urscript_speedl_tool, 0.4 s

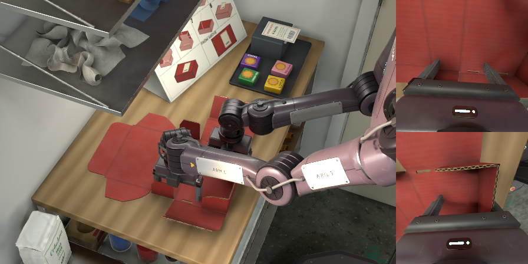R 85 1301 1006, -2 100 0, 94 2 -33, 92. L -56 1300 912, 0 100 0, 95 0 -32, 105. Base. Camera 2135, 0 76 66, 100 0 0

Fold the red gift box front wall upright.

speedl(in_tool([0.000, -0.003, 0.002, 0.00, 0.00, 0.00]), a=5) # right
rq_move(42) # right
speedl(in_tool([0.001, -0.033, -0.081, 0.04, -0.01, -0.02]), a=5) # left
rq_move(23) # left
set_base([0.000, 0.000, 0.000])
